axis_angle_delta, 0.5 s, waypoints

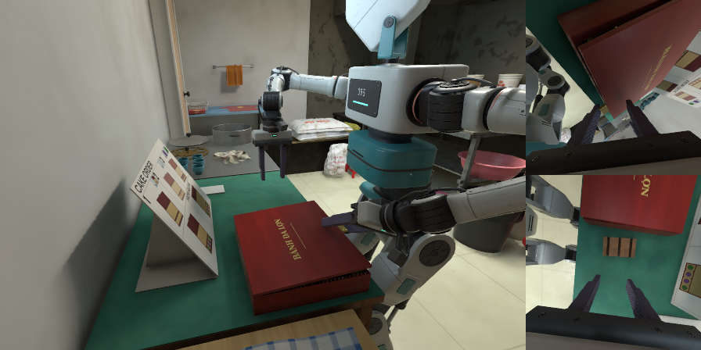R 408 -80 899, 0 0 -100, 99 13 0, 61. L 277 214 865, 37 -75 -55, 89 12 44, 60. Base. Camera 524 790 1260, -8 -92 -38, -99 10 -2

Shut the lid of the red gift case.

right position: 0.0 0.0 0.0
left position: 0.0 0.0 -1.2; rotation: 0.26 -0.96 -0.06 2.2; gripper: 6.0
base: 0.0 0.0 0.0
